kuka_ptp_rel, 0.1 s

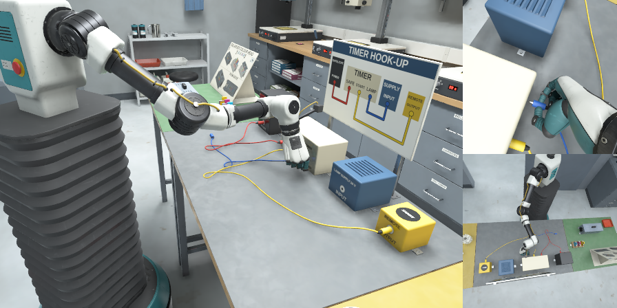R joints 19 48 60 31 -80 123, 407 -673 28, 52 13 -85, -61 -63 -47, 2, tips 19 34 106, 19 57 108, 7 45 62, -10 43 56, -22 42 50. Torso joints 415. Base. Camera -550 -957 567, 77 45 -46, 51 -86 1

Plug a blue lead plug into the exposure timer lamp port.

PTP_REL {A1 -0.30, A2 0.21, A3 0.34, A4 0.26, A5 -0.08, A6 0.15}
GRIP(0.0)
